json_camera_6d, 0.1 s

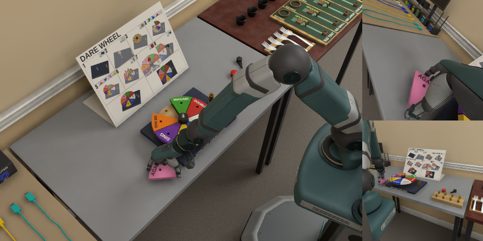R -59 173 1387, 1 72 70, -97 -16 17, 61, tips 15 -4 124, 15 100 125, 7 44 63. Base. Camera 1224, -1 -62 -78
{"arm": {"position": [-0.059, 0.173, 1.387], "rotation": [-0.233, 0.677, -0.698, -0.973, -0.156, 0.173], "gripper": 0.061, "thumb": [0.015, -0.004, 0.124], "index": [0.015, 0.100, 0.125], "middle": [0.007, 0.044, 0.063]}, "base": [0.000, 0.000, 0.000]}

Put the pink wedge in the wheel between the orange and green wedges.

{"arm": {"position": [-0.059, 0.135, 1.359], "rotation": [-0.258, 0.673, -0.694, -0.966, -0.176, 0.188], "gripper": 0.046, "thumb": [0.015, 0.014, 0.126], "index": [0.015, 0.084, 0.128], "middle": [0.007, 0.044, 0.063]}, "base": [0.000, 0.000, 0.000]}
